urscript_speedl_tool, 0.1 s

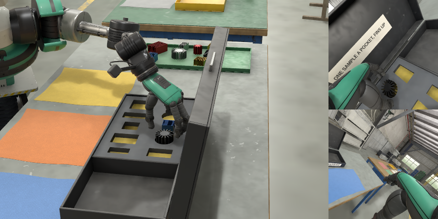R -651 404 1146, 17 90 -39, 35 -43 -83, 96, tips 15 -12 123, 21 106 124, 4 106 125, -13 107 122, -28 104 102. L -6 635 1157, 0 100 -1, -87 0 50, 64, tips 15 -7 125, 23 -87 126, 6 -87 126, -10 -41 66, -22 -39 59. Base. Camera 719, -1 45 89, 100 1 0

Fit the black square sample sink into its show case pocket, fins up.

speedl(in_tool([0.000, 0.000, 0.000, 0.00, 0.00, 0.00]), a=5) # right
rq_move(0) # right
set_thumb([0.000, 0.000, 0.000]) # right
set_index([0.000, 0.000, 0.000]) # right
set_middle([0.000, 0.000, 0.000]) # right
set_ring([0.000, 0.000, 0.000]) # right
set_little([0.000, 0.000, 0.000]) # right
speedl(in_tool([-0.051, 0.035, -0.134, 0.00, 0.00, 0.00]), a=5) # left
rq_move(71) # left
set_thumb([0.000, 0.000, 0.000]) # left
set_index([0.000, 0.000, 0.000]) # left
set_middle([0.000, 0.000, 0.000]) # left
set_ring([0.000, 0.000, 0.000]) # left
set_little([0.000, 0.000, 0.000]) # left
set_base([0.000, 0.000, 0.00])
